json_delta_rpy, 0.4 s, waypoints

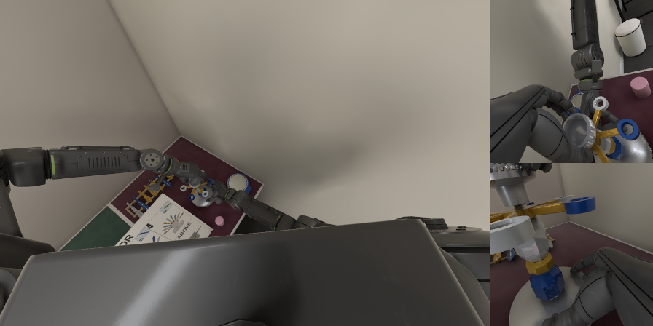R 389 148 26, -6 77 -64, 100 7 0, 49, tips 17 -2 105, 16 80 106, 6 38 53, -8 36 47, -18 35 43. L 386 171 173, 0 0 -100, -5 100 0, 47, tips 13 -8 105, 20 -68 106, 5 -68 106, -8 -34 55, -18 -33 50. Base. Head -5 61. Camera 116 -6 781, 48 -4 -87, -9 -100 0

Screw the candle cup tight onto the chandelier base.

{"right": {"position": {"x": -1.2, "y": 0.6, "z": -5.2}, "rotation": {"roll": -0.6, "pitch": 0.0, "yaw": 0.2}, "grip": 0.43, "thumb": {"thumb_x": -4.0, "thumb_y": 16.0, "thumb_z": 1.0}, "index": {"index_x": -2.2, "index_y": -15.5, "index_z": 1.0}, "middle": {"middle_x": 0.0, "middle_y": 0.1, "middle_z": 0.0}, "ring": {"ring_x": -0.1, "ring_y": -0.6, "ring_z": 0.2}, "little": {"little_x": 0.6, "little_y": -1.1, "little_z": 0.9}}, "left": {"position": {"x": 0.2, "y": 0.7, "z": -0.5}, "rotation": {"roll": 0.0, "pitch": 0.1, "yaw": -28.8}, "grip": 0.50, "thumb": {"thumb_x": 0.0, "thumb_y": 0.4, "thumb_z": 0.0}, "index": {"index_x": 0.0, "index_y": 9.2, "index_z": 0.0}, "middle": {"middle_x": 0.0, "middle_y": 4.8, "middle_z": 0.0}, "ring": {"ring_x": 0.0, "ring_y": -0.2, "ring_z": 0.2}, "little": {"little_x": -0.6, "little_y": -0.4, "little_z": -0.9}}, "base": {"forward": -0.3, "left": 0.2, "turn_left": 0.0}}
